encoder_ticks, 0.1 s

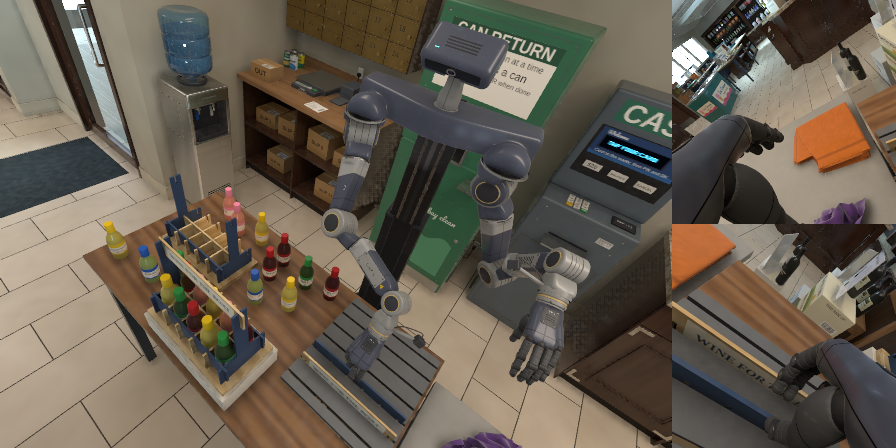R joints -24 44 -50 48 -4 -71 78, 531 117 86, 0 0 -100, 99 -17 0, 23, tips 15 27 125, 23 65 125, 6 66 125, -10 41 66, -21 39 60. L joints 80 31 -37 118 46 -91 -14, 424 411 347, 24 1 -97, -97 -4 -24, 96, tips 15 12 123, 21 -106 124, 4 -106 125, -13 -107 122, -28 -104 102. Torso joints 787. Base. Camera 983 122 1013, -69 -27 -67, -48 86 15
1777,2554,1476,2593,2008,1246,2933,23,15,27,125,23,65,125,6,66,125,-10,41,66,-21,39,60,2960,2406,1628,3387,2574,1013,1888,96,15,12,123,21,-106,124,4,-106,125,-13,-107,122,-28,-104,102,787,0,0,2048

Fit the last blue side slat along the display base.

1782,2558,1461,2593,2018,1245,2938,23,15,28,125,23,65,125,6,65,125,-10,40,65,-22,39,59,2960,2406,1628,3387,2574,1013,1889,96,15,12,123,21,-106,124,4,-106,125,-13,-107,122,-28,-104,102,786,0,0,2048
